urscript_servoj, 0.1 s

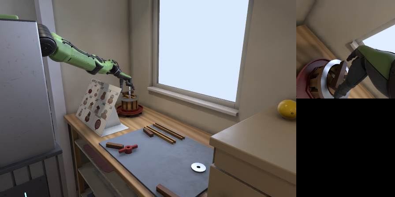R joints 37 56 32 -75 48, 338 -775 178, -33 -1 -94, -5 -100 3, 68, tips 14 -10 123, 15 100 125, 6 45 63, -11 43 56. Torso joints 789. Camera -825 39 529, 72 -63 -28, -66 -75 0
servoj([0.6532, 0.9853, 0.5575, -1.3020, 0.8456])
rq_move(75)
set_thumb([0.014, -0.010, 0.123])
set_index([0.015, 0.100, 0.125])
set_middle([0.006, 0.045, 0.063])
set_ring([-0.011, 0.043, 0.056])
set_torso([0.789])

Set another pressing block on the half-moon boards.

servoj([0.6660, 1.0071, 0.6075, -1.3689, 0.8249])
rq_move(72)
set_thumb([0.015, -0.011, 0.124])
set_index([0.015, 0.102, 0.125])
set_middle([0.006, 0.044, 0.069])
set_ring([-0.010, 0.042, 0.061])
